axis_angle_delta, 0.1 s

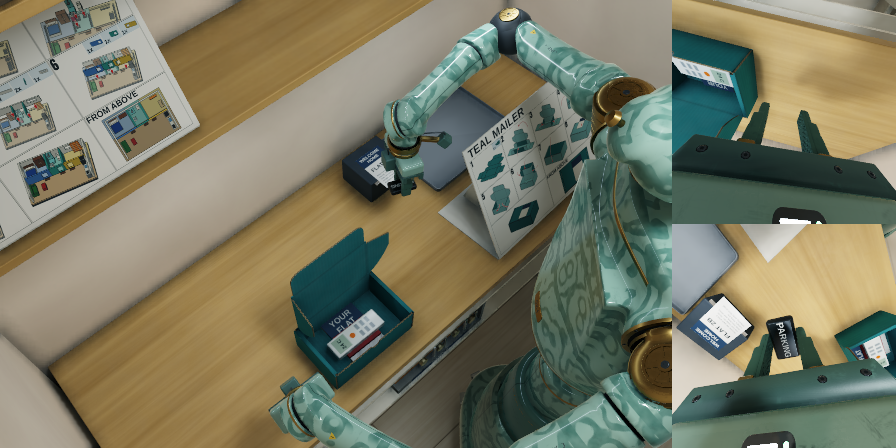R 412 -302 182, -1 0 -100, -39 92 0, 33. L 594 176 124, 23 -43 -87, 75 65 -13, 40. Base. Camera 421 614 1365, 9 -56 -83, -99 -9 -5

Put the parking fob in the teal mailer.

right position: -4.5 5.1 0.2; rotation: 0.03 0.04 1.00 7.1; gripper: 3.1
left position: 0.0 0.0 0.0
base: 0.0 0.0 0.0
